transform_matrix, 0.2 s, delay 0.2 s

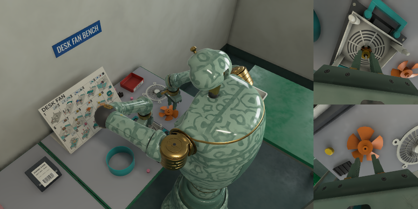R 381 -186 63, 0 -2 -100, 97 -25 0, 34. L 398 38 53, 0 0 -100, 29 -96 0, 24. Base. Camera -190 639 1231, 42 -50 -76, -77 -64 0
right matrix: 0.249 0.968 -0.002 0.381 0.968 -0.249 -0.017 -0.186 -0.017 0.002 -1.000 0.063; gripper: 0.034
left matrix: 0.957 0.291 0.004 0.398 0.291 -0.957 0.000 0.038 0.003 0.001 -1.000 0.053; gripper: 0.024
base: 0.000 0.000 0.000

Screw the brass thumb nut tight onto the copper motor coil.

right matrix: 0.249 0.968 -0.003 0.381 0.968 -0.249 -0.017 -0.186 -0.017 0.002 -1.000 0.062
left matrix: 0.981 0.193 0.004 0.398 0.193 -0.981 -0.001 0.038 0.004 0.001 -1.000 0.049; gripper: 0.014
base: 0.000 0.000 -0.001
